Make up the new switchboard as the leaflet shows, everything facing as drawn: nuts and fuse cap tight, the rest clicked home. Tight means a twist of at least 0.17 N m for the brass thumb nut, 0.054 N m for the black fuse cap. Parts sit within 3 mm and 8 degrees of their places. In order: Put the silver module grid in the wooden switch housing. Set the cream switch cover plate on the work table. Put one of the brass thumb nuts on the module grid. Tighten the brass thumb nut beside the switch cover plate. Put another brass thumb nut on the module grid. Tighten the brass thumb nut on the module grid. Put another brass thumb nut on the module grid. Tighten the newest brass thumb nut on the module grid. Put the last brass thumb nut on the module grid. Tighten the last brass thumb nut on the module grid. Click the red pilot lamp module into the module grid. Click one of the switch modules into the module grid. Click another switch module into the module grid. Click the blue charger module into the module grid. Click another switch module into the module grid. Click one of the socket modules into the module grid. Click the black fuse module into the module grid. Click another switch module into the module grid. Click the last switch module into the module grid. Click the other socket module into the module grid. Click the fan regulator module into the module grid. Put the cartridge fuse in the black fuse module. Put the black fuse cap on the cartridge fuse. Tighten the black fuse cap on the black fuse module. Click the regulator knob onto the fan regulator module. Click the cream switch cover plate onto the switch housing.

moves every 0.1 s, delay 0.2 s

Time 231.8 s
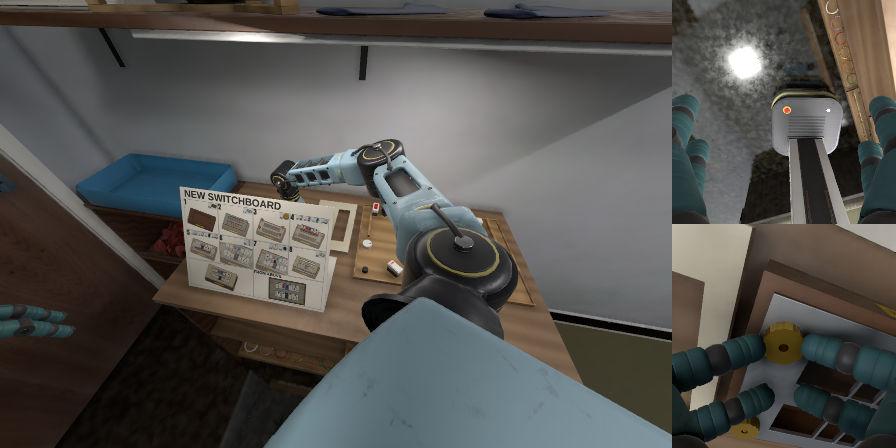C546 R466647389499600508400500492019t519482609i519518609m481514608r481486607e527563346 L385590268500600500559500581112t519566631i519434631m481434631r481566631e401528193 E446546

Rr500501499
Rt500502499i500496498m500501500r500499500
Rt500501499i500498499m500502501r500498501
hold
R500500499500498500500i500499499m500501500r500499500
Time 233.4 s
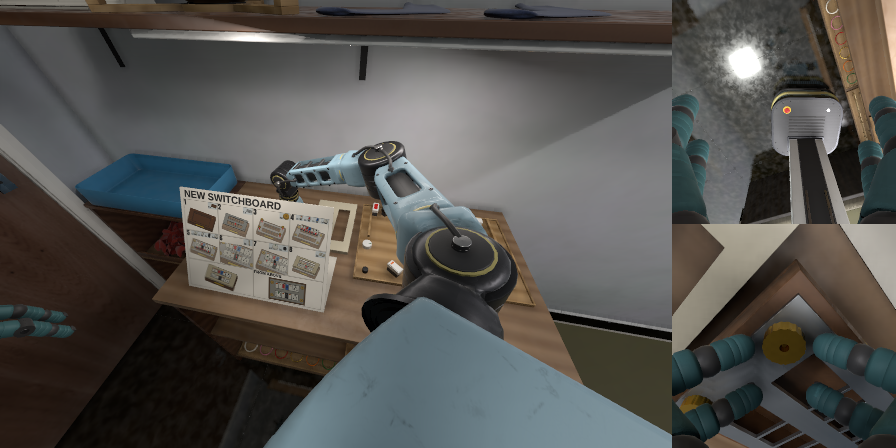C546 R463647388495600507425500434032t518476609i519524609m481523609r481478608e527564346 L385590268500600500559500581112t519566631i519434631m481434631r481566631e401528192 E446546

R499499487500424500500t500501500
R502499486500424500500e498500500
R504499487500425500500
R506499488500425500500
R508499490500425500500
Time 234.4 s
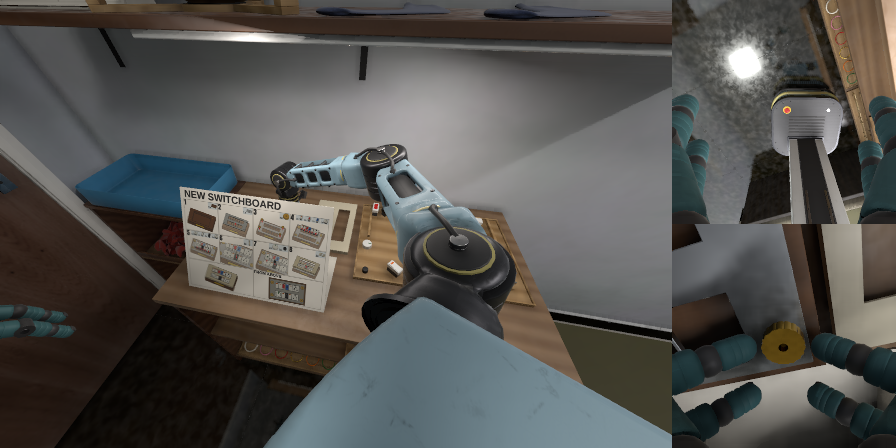C546 R465647379498600492597500475030t518477609i519523609m481523609r481477609e529565346 L385590268500600500559500581112t519566631i519434631m481434631r481566631e401528192 E446546

R511499503500425499500
R510499506499425500500e495498500
R509499507499425500500
R507499509500425500500
R505499510500425500500
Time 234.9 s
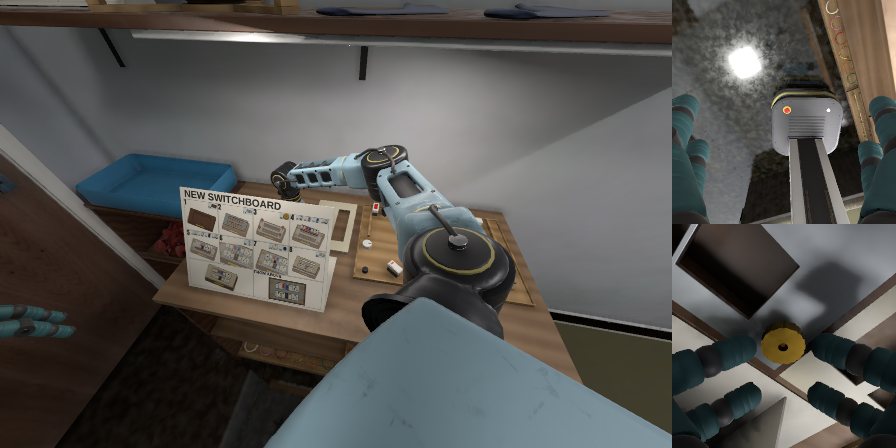C546 R470648380505600494578500562030t518477609i519523609m481523609r481477609e528566346 L385590268500600500559500581112t519566631i519434631m481434631r481566631e401528192 E446546

R503499511500425500500
R500499511500425499500
R497499511501424499500
R495499509501431500500
R495499507500442500500
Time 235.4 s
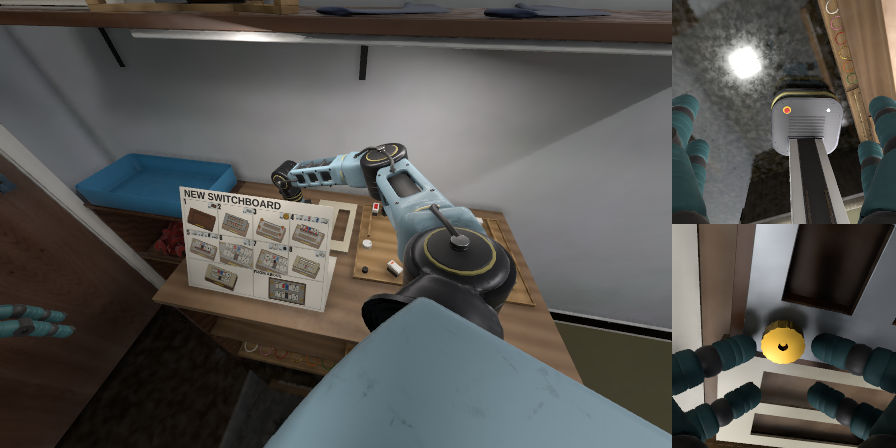C546 R472647385508600501487500599030t518477609i519523609m481523609r481477609e528565346 L385590268500600500559500581112t519566631i519434631m481434631r481566631e401528192 E446546

R497499504500459500500
R498499502500476500500
hold
hold
hold
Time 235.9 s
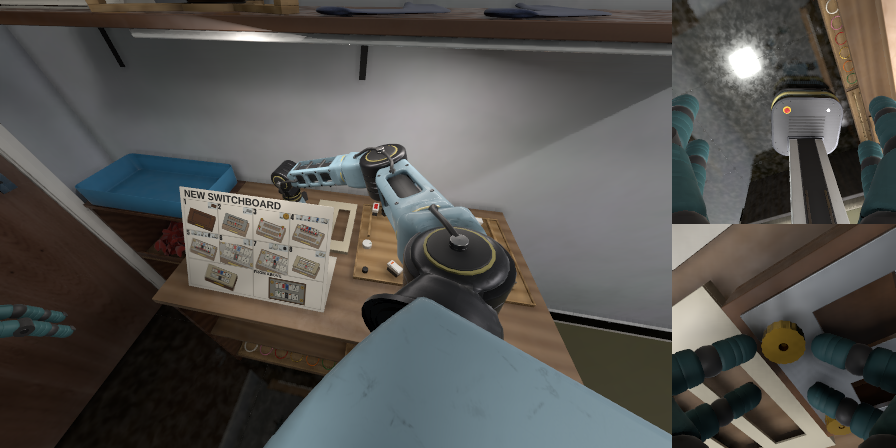C546 R470647388505600507422500563030t518477609i519523609m481523609r481477609e528565346 L385590268500600500559500581112t519566631i519434631m481434631r481566631e401528192 E446546

hold
R501499498500502500500t500505500i500495500m500495500r500505500
R501499498500503500500
R501499498500504500500i500495500
R501499498500506500500t500500501i500499500m500500501r500501500
R502499497501515500500t500502498i500497497m500497498r500503498
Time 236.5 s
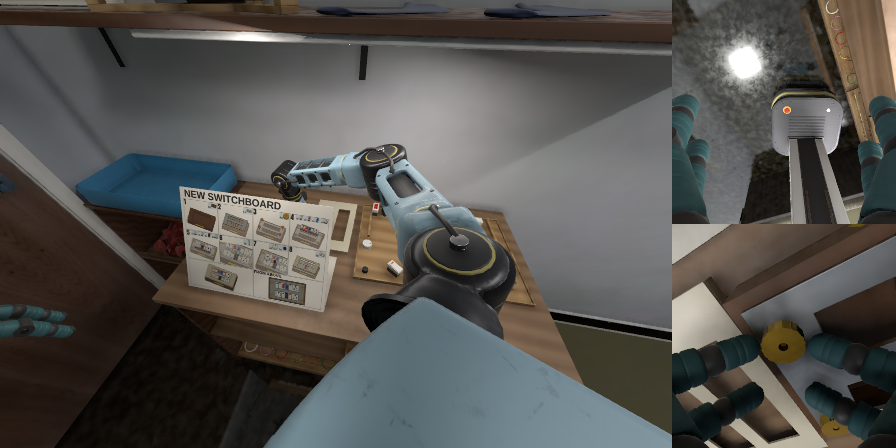C546 R470647388505600507422500563024t518480609i519521609m481520609r481480609e528565346 L385590268500600500559500581112t519566631i519434631m481434631r481566631e401528192 E446546

R503499495501526500500t500504497i500493495m500494496r500506496e497496500
R505499492500544500500t500506496i500491494m500491494r500508494e497497500
R505498490500558500500m500493496r500507496
R504498488500569500500t500506498i500491496m500495498r500505498
R502498487500573500500
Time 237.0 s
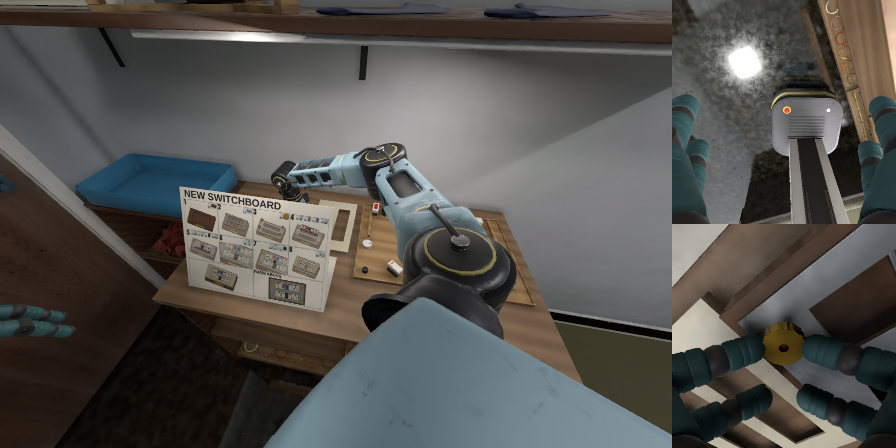C546 R471648387507600506440500580019t518482608i519517608m481514606r481486606e528565346 L385590268500600500559500581112t519566631i519434631m481434631r481566631e401528192 E446546

R500498486500575500500
R498498487500575500500i500493496m500500501r500500501
R495499488500575500500t500504498i500494497m500502502r500498502
R493499489500575500500i500495498m500503503r500497503
R491499491501575500500t500503499i500496499m500504503r500497503
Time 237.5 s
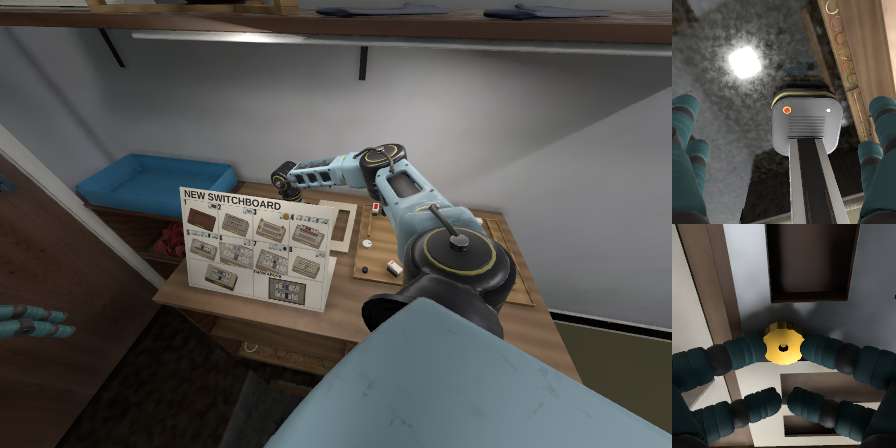C546 R471648382508600497533500595018t518483608i519517608m481510604r481491604e528565346 L385590268500600500559500581112t519566631i519434631m481434631r481566631e401528192 E446546

R490499493501575500500i500497499r500497502e497498500
R489499495500575500500t500502499
R489499498500575501500m500502501r500498501
R489499500500575501500
R489499503500575500500
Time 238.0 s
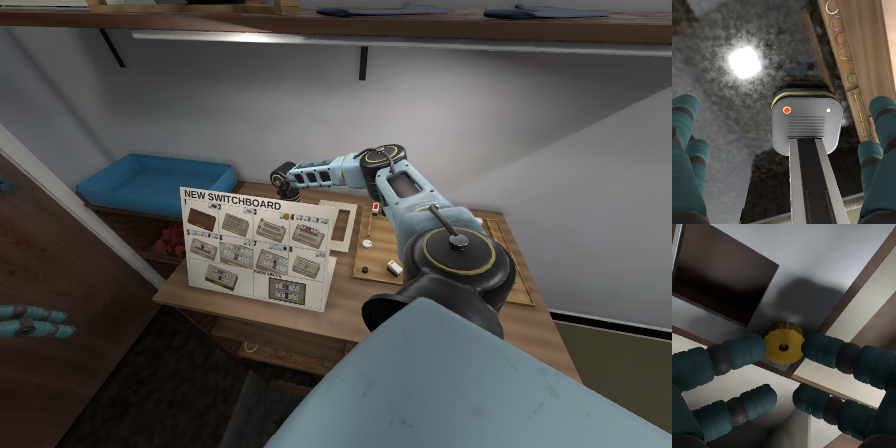C546 R468648379502600492598500521019t518483609i519518609m481513607r481487607e528565346 L385590268500600500559500581112t519566631i519434631m481434631r481566631e401528193 E446546

R490499505500576500500
R491499507500576500500t500503498m500499499r500500499
R494499508500576501500i500496497r500501499
R496499510500575501500
R498499511500575501500i500495497
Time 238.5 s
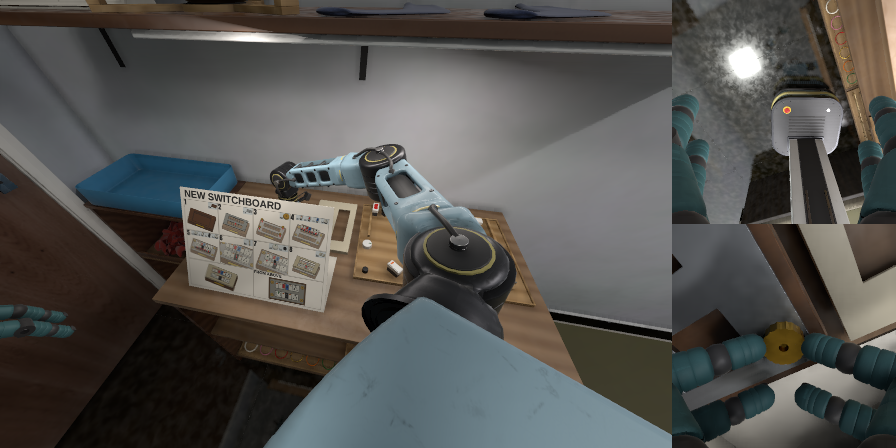C546 R463648381494600494568500427019t518482609i519518609m481515608r481486608e528565346 L385590268500600500559500581112t519566631i519434631m481434631r481566631e401528193 E446546

R500499511500575500500e495497500
R503499510500575500500m500499500
R505499510501575500500
R508499509501575500500
R510499507501575500500
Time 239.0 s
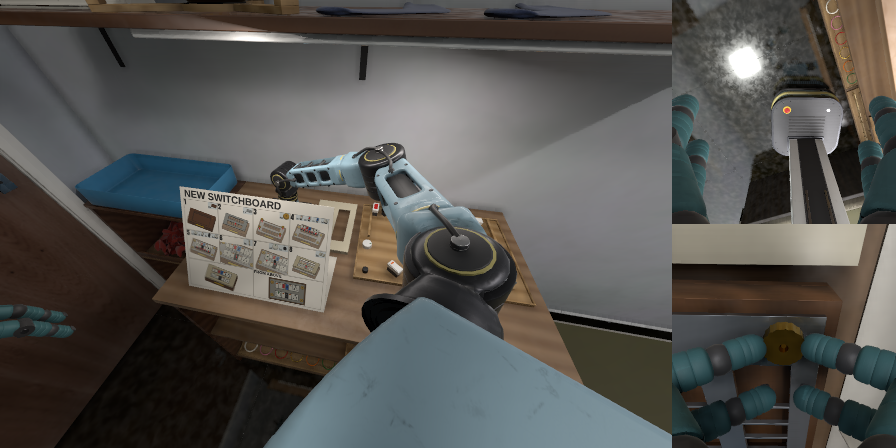C546 R462648385492600502472500404019t518483609i519517609m481514607r481487607e527565346 L385590268500600500559500581112t519566631i519434631m481434631r481566631e401528192 E446546

R511498505500575500500
R512499503500574500500
R511499501500564500500
R509499500501551500500
R506498499501532500500i500496498m500501500
